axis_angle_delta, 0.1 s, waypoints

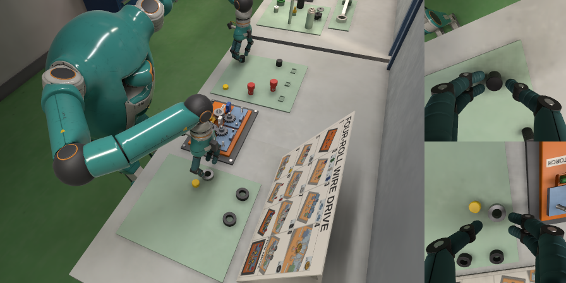R 499 -208 64, 0 1 -100, 14 99 1, 40, tips 0 -29 146, 12 28 146, -12 28 146. L 383 422 30, 0 1 -100, 40 92 0, 32, tips 0 25 145, 12 -24 147, -12 -24 147. Base. Camera 768 -661 786, -31 57 -76, 91 41 -6

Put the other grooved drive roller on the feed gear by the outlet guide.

right position: 0.0 0.1 -0.3; rotation: 0.00 0.00 1.00 10.6; gripper: 4.1; thumb: 0.0 -0.1 0.0; index: 0.0 0.0 0.0; middle: 0.0 0.0 0.0
left position: 0.0 0.0 0.0; rotation: -0.13 0.06 -0.99 0.9; gripper: 3.2; thumb: 0.0 0.1 -0.1; index: 0.0 0.0 0.0; middle: 0.0 0.0 -0.1
base: 0.0 0.0 0.0
